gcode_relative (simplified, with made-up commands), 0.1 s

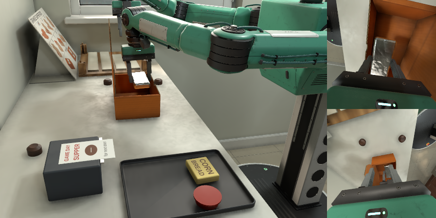R 666 -247 215, 2 33 -94, -100 6 0, 44. L 649 -66 90, -5 1 -100, 100 -4 -5, 56. Base. Camera 798 869 421, -22 -87 -43, -97 24 2

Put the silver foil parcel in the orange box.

T2 G91 G1 X-0.1 Y0.3 Z-16.0 A0.0 B0.0 C-0.3 S54.9
